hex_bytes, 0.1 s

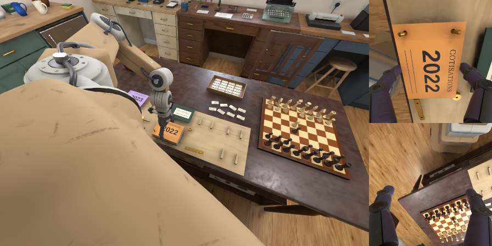R 395 283 -78, 0 100 0, -61 0 79, 126, tips 0 -74 146, 0 74 147. L -90 584 348, 0 100 1, 38 -1 92, 103, tips 0 60 146, 0 -59 147. Base. Head 52 56. Camera 634, 0 83 56, 100 0 0

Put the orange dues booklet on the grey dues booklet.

80080080080080080000080080080080080080080080080080080080013D80084A7FF8007BD801800800800800800
